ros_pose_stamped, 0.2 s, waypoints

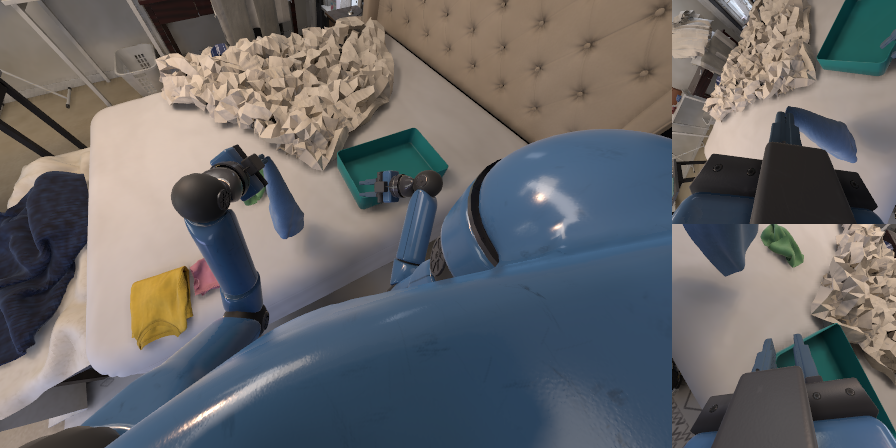R 465 -330 189, 67 42 -62, 74 -34 58, 28. L 513 -41 410, 71 -47 -53, -68 -25 -69, 1. Base. Camera 88 -29 809, 42 -22 -88, -45 -89 0
right_pose: {position: {x: 0.4654, y: -0.3300, z: 0.1893}, orientation: {x: 0.693, y: 0.573, z: 0.434, w: 0.057}}
right_gripper: {position: 0.0280}
left_pose: {position: {x: 0.5135, y: -0.0408, z: 0.4103}, orientation: {x: -0.631, y: 0.605, z: -0.478, w: 0.087}}
left_gripper: {position: 0.0005}
base: {forward: 0.0000, left: 0.0000, turn_left: 0.000}

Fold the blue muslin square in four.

left_pose: {position: {x: 0.5128, y: -0.0537, z: 0.4092}, orientation: {x: -0.602, y: 0.634, z: -0.480, w: 0.069}}
left_gripper: {position: 0.0000}
base: {forward: 0.0000, left: -0.0001, turn_left: 0.000}
